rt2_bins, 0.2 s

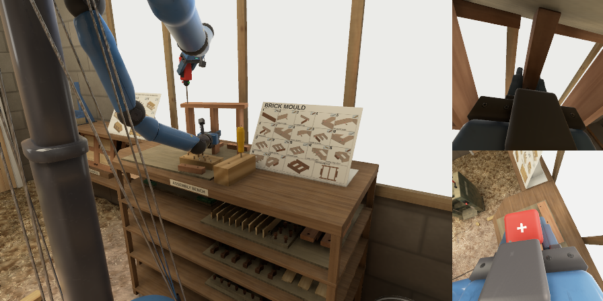R 543 404 409, -3 72 -69, 100 4 0, 46. L 633 301 107, 87 48 0, -48 87 0, 22. Base. Camera -261 -782 455, 63 72 -30, 74 -67 -3

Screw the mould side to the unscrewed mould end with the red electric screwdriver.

0 128 128 128 128 128 128 156 128 128 128 128 128 128 255 128 128 128
